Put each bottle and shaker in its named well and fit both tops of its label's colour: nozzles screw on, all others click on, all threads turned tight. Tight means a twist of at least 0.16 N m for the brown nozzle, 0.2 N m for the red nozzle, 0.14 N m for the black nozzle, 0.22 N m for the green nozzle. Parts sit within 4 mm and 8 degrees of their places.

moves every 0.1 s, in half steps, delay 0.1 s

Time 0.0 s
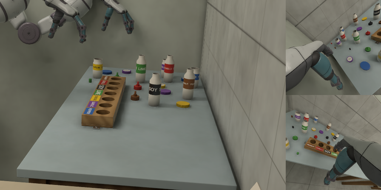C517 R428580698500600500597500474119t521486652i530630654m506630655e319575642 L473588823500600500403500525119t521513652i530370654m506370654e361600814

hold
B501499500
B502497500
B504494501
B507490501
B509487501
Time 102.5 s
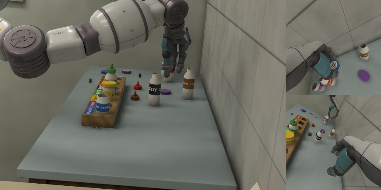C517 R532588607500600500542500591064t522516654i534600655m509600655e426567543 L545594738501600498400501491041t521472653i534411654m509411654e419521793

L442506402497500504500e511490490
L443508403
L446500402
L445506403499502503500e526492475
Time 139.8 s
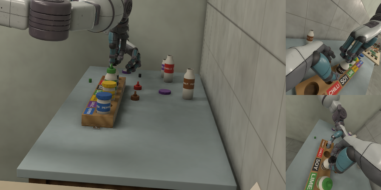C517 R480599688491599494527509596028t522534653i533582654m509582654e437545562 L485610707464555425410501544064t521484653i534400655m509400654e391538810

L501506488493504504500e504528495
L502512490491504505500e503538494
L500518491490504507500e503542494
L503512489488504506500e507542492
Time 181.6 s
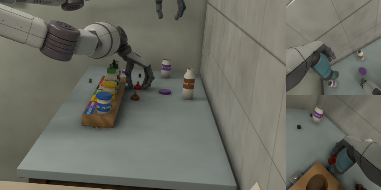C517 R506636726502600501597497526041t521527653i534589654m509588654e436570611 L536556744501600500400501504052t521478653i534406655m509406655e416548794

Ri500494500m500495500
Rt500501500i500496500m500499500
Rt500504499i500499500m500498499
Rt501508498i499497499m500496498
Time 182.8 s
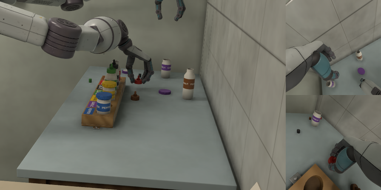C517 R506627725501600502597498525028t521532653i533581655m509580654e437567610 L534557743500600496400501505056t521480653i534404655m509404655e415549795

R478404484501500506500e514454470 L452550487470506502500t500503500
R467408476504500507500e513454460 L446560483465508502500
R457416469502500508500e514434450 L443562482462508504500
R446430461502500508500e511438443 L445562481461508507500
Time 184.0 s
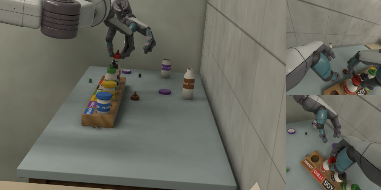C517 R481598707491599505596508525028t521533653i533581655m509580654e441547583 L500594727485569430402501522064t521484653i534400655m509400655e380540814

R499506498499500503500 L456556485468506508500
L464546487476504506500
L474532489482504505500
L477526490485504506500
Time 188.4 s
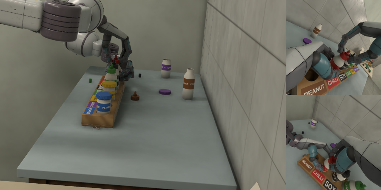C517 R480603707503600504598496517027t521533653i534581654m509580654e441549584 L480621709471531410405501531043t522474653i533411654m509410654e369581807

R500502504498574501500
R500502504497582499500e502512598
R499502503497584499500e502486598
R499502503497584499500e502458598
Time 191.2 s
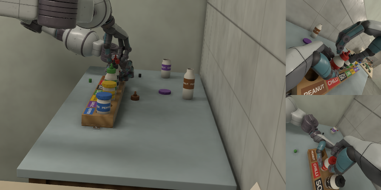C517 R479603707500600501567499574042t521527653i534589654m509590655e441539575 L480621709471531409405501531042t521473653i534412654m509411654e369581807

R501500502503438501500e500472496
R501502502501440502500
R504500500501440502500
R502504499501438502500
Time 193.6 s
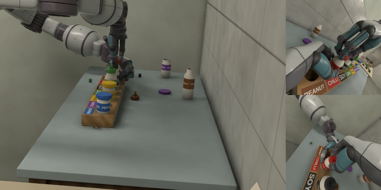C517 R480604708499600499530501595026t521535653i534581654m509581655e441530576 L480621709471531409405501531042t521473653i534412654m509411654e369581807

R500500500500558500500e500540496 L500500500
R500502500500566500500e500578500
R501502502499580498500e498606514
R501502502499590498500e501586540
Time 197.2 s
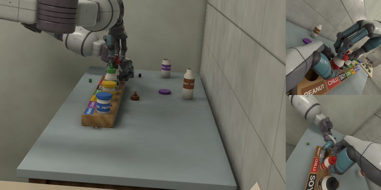C517 R480603707500600499530501596043t521526653i534589654m509590655e440542574 L480621709471531410405501531042t522473653i534412654m509411654e369580807

R499502503501432502500e503528532
R500502500501428502500e505520545
R500500500501424502500
R498504501499422503500t500502500i500499500m500498500e506522576 Lt501475494
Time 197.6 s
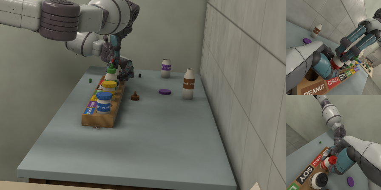C517 R480603707501600500478501598043t521526653i534589654m509590655e441548580 L480621709471531410405501531042t522473653i534412654m509411654e369580807

R499504503498430501500t500505500i500495500m500494500
R499502503498446501500t500509500i500492500m500491500
R498500501498470501500t500511500i500489500m500489500
Rt500509500i500496500m500495500
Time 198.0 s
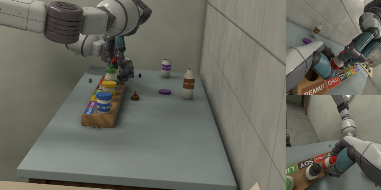C517 R480604708501600500438500578031t522532653i534584654m509583655e441552594 L480621709471531410405501531042t522473653i534412654m509411654e369580807

Rt500500499i499500500m500498499
R500502500498506501500t501511497i499496499m499494497
R500502500498524501500t501520494i498490497m499489495e500494475
R500500500500544500500t502528491i499487496m499486494
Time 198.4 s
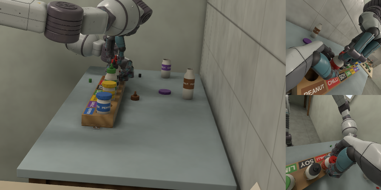C517 R480604708500600499439501579029t522532653i533581655m509582655e441552596 L480621709471531410405501531042t521473653i534412654m509411654e369580807

R501500497500564500500e497484429
R501500497500578500500m499486495e496462423
R500500500502578499500t503526492e497444429
R500500500502572499500
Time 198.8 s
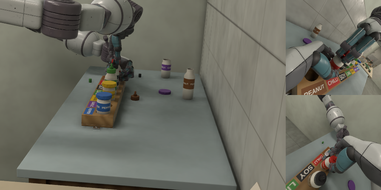C517 R480604707500600498483502599026t521534653i534580654m509581654e441547584 L480621709471531410405501531042t521473653i534412654m509411654e369580807

R500500500502566499500
R502500499502564499500
R500500500502564499500e497474486
R500500500502564499500e496524488
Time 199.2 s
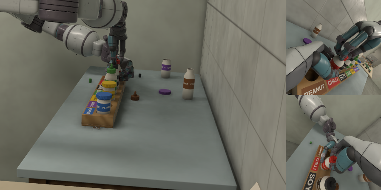C517 R480604708499600499531501595026t521534653i535580654m508581654e441535576 L480621709471531410405501531042t522473653i534411654m509411654e369581807

R500502500500566500500e496570497
R500502500500576500500e494600514
R503498501499588498500e498578535
R501500502499598498500
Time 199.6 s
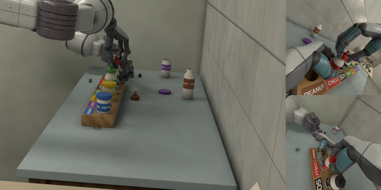C517 R480604707498600500569501572026t521534653i534580654m508581654e440547575 L480621709471531410405501531042t522473653i534412654m509411654e369580807

R501500502497602499500e509512579
R501500502497604499500
R501500502495604498500e507502609
R500502500496604500500e508478611
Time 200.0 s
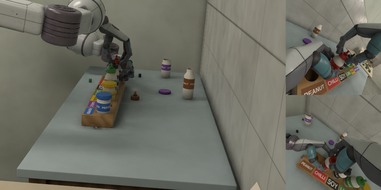C517 R480604708498600502600502498026t521534653i534580654m508581654e441553589 L480621709471531410405501531042t522473653i534411654m509411654e369580807

R500500500496602500500t502521494i498491497m500489496e505452610
R499498498496586500500t501508498i499496499m500496499e502456594
R498500501496564500500t500499500i500501500m500501500e499460571
R499502498496536500500
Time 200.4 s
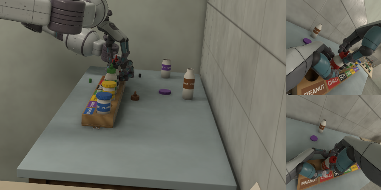C517 R480605708500600502577502436028t521533653i534580654m509581655e441548609 L480621709471531410405501531042t522473653i534411654m509411654e369580807

R499498498i500502500m500501500
R499500498t501501500m500501500
Rt501499500i500503500m500503500
Rt501495500i500507500m500506500
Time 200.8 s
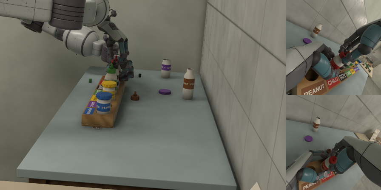C517 R480604707500600501570500429031t521531653i534582654m508583655e441545614 L480621709471531410405501531042t522473653i534411654m509411654e369580807

Rt501494500m500506500
hold
Rt500499500
R500500500501486502500t500501500e503490489
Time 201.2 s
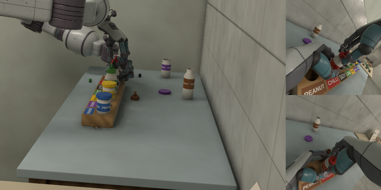C517 R480604707500600500570500429043t522525653i534589654m509589655e441545614 L480621709471531410405501531042t522473653i534411654m509411654e369580807

R500498500501466502500
R502496499500438500500e508472442 Lt500475494m500513496
R500498500502412499500i499500501
R499498498503398501500e502506395
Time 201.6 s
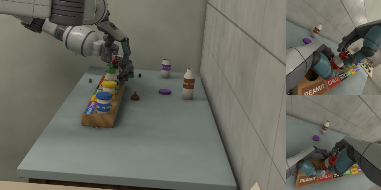C517 R480604708500600500589500455042t522526653i534589654m509589655e442541608 L480621709471531410405501531042t521473653i534412654m509411654e369580807

R498498496503394501500i499500500
R501498497503394501500
R500496500503396501500e489498406
R498498501503402501500
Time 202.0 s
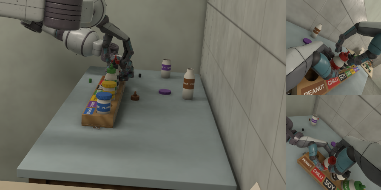C517 R480604707499600498595501530042t522526653i533589654m509589655e442542587 L480621709471531410405501531042t521473653i534412654m509411654e369580807

R500498500504410500500e493466443
R500502500504416503500e497422468 Lt502476494i499511498
R502498499504424503500e498422488
R502498499504434503500
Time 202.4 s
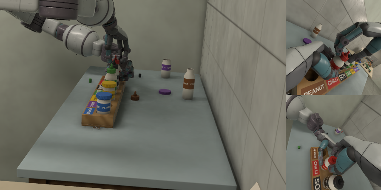C517 R480604708500600498557502582042t522526653i533589654m509589655e441533576 L480621709471531410405501531042t521473653i534412654m509411654e369580807

R502502499504440503500
R504502498504438503500e502548504
R504502498501436502500e503542514
R500502500501434502500
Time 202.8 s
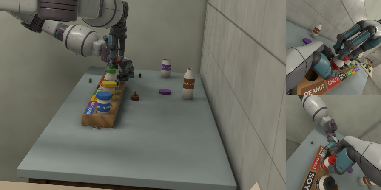C517 R480604707500600499515501599042t522526653i533589654m509589655e441534576 L480621709471531410405501531042t521473653i534412655m510411654e369580807

R499502503501432502500e504552543
R499502503498424501500
R501500502498416501500t500501500m501499500
R498504501499422503500t500505500i500496500m501495500e503524584
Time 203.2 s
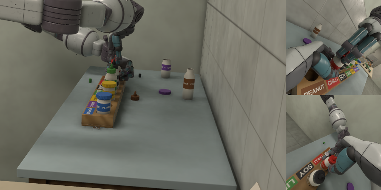C517 R480604707501600499462501593042t522526653i533589654m509589655e442544584 L480621709471531410405501531042t521473653i534412655m510411654e369580807

R498504501499438503500t500508500i500493500m500492500
R498502501498462501500t499511500i500490500m500489500
Rt499509500i500494500m500494500
Rt500501499i500499500m500499499 Lt502477495m499512496
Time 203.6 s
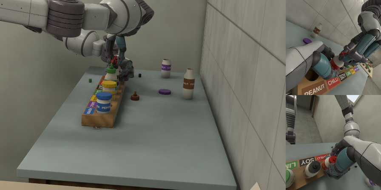C517 R480604708500600500430500572029t522532654i533582655m509582655e442548598 L480621709471531410405501531042t521473653i534412655m510411654e369580807

Rt501512496i499496498m499495497
R500502500500518500500t502522493i499491497m499490495
R500500500500540500500t502527492i499488497m499487495e500494453
R501500497500562500500t503525492
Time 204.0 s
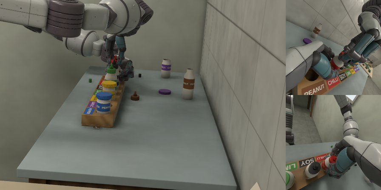C517 R480605708500600500437500578027t521534653i534582654m509582654e442548597 L480621709471531410405501531042t521473653i534412655m509411654e369580807

R501500497499578498500t503525492i498488496m500487495e496474419
R500500500500582500500
R500500500502576499500e495448439
R500500500502568499500
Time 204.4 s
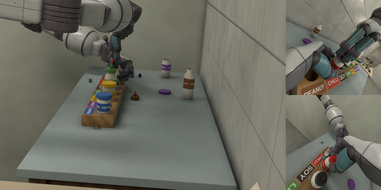C517 R480605707500600498486502599026t521535653i534581654m509582654e442543583 L480621709471531410405501531042t521473653i534412655m509411654e369580807

R500500500502564499500
R500500500502562499500e497426486
R500500500502560499500e498448492
R498500501502558499500e499498494
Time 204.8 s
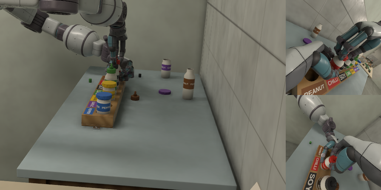C517 R480605707500600499532501595026t521535653i534582654m509582654e441529576 L480621709471531410405501531042t522473653i534412655m509411654e369580807

R500502500500562500500e500548491
R503500501500570500500e500584504
R503500501499580498500e499614521
R503498501499590498500e500596543
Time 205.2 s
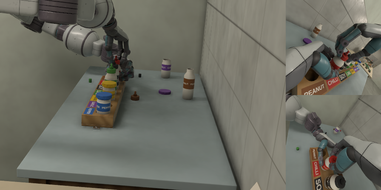C517 R480605707498600500572501569026t521535653i534581654m509581654e441536575 L480621709471531410405501531042t522473653i534412655m509411654e369581807

R501502502497598499500
R501498502497602499500
R499502503497606499500t505525492i498488497e508508602
R500500500496598497500e505492601
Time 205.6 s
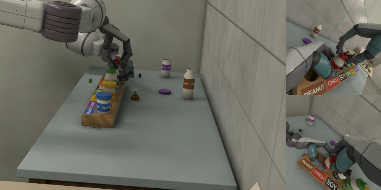C517 R480605708498600502600502505026t518535652i534580653m510582654e441550587 L480621709470531410405501531042t522473653i534411655m509411654e369580807

R500500500495578498500t510526492i498491497
R499498498496550500500e499500559
R498502496496524502500t513526492i498491498m498485495
hold
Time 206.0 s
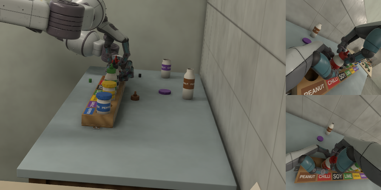C517 R480605708500600502591501458026t516535652i533579653m510582654e441551603 L480621709470531410405501532041t521472653i534411655m509410655e369580807

hold
Rt514526492
Rt507513497i499495498m500493497 Lt501489498i499507499m499507498
R500500500t499500500i500500499m501500500 Lt500501500i500501500m500501500
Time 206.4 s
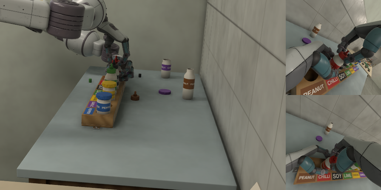C517 R480605707500600501590501457026t517535652i534579654m509582655e441550604 L480621709470531410405501532041t521471653i534411655m509410655e369580807

Rt499500500i500501500m500501500 Li500499500m500499500
Rt500499500m500501500 Lt500501500
Ri500501501 Li500499500m500499500
Rt501500500i500501500m500501500 Lt500501500i500499500
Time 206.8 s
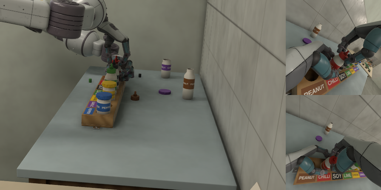C517 R480605707499600501590501457030t515532653i534581654m509584655e441550605 L480621709470531410405501531045t521474653i535408655m509408655e369580807

Rt501496500i500505500m500505500 Lt500505500i500495500m500495500
Rt504491500i499510500m500508500 Lt500508500i499493499m500494499
Rt505492500i499510500m500506500 Lt500506500i499495499m500496499
Rt504496501i500505500 Lt500503500i499499499
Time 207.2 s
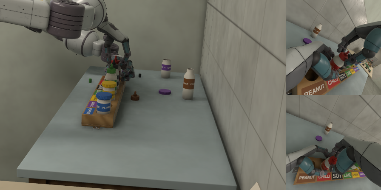C517 R480605707499600501590501457042t518527653i533588655m509590655e441550605 L480621709471531410405501531056t521479653i534403655m509403654e369580807

hold
hold
Li500501500
Rt501500500
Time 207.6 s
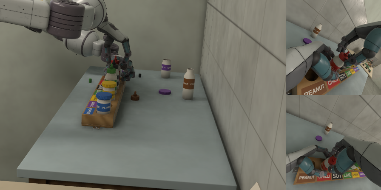C517 R480605707499600501590501457046t521525654i534591654m509591655e441550605 L480621709471531410405501531057t521481653i534403654m509403654e369580807

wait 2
R500490500
R500480500 Lt500502500i500498500m500498500
R500472500e504464500 L503498505t500504500i500496500m500497500e497506499
R500472500500498500500e507446496 L504496512e494512497
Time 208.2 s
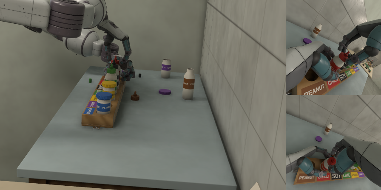C517 R480602707499600501590501457046t521525653i534591654m509591655e441549605 L480621709471531410405501531058t521481653i534403654m509402654e369580807

R500478500500486500500e505454484 L507492521e490516494
R498490501500470500500e502476470 L510490528e489522492
R500494500500450500500e501500450 L515488537e491522491
R501496497500438500500 L514482540503500501500t500497500i500502500m500501500e496502500
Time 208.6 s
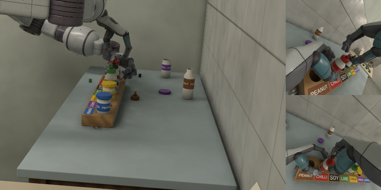C517 R480598708500600500596500471046t521525653i534591654m509591655e443541602 L482619714471531409405501531064t521484653i534400654m509400654e367584806

R501494497503444501500 L516458526512498496500i500501500e503458519
R502488495503458501500 L518434504521494493500t501491500i500503500m500503500e513414534
R500488478503472501500 L530428489529490491500t500498500e530388536
R503488458502482499500 L544436484534490491500t500495500i500503500
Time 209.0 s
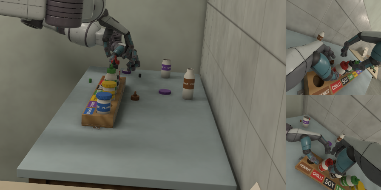C517 R480597707499600500600501505046t521525653i534591654m509591655e443540590 L485612719474539412404500529059t521481653i534401654m509401654e367576809

R505492441500484500500 L552452482532490492500t500503500i500501500e547418512
R507488431501482502500 L556464482529490491500t500502500e539464498
R505488427501480502500 L556476482528492492500e541498488
R506484425502480499500 L559478483528492492500e544528477
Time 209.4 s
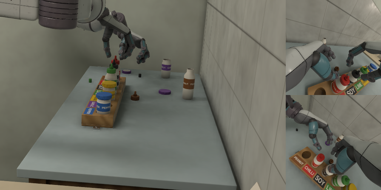C517 R481594694500600500598500520046t521525653i534591654m509591655e441539576 L497601716483562423402500521057t521480653i534403654m509403654e376560812

R505488423500480500500 L561484482529490494500e548554466
R507484413501478502500 L569484477530490493500e560576451
R507484401501474502500 L583490473535490493500e580592429
R510482393501472502500 L593492470537488494500e596598407
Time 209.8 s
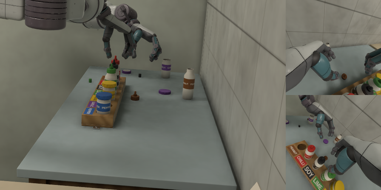C517 R483591677500600500593500536046t521525653i534591654m509591655e436537556 L511598713491577437401500514057t521480653i534403654m509403654e387570806

R511478391500470500500 L598490467538488496500e605582394
R509480392500470500500 L596494468539488498500e607544402
R507480393501472502500 L594496469541488497500
R507484397501474502500 L594496469541488497500
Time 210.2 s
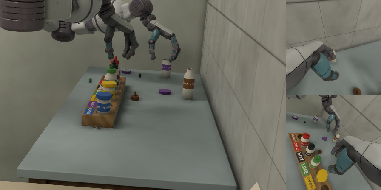C517 R485587654501600500583500556046t521525653i534591654m509591655e425535533 L533597708496591459400498505057t521480653i534403654m509403654e409585786

R507486406503476501500 L596494468539488498500
R505500427501480502500 L593500467539490498500
R505514453501486502500e474506473 L588504470538490498500
R504516478500492500500 L567512476532492501500
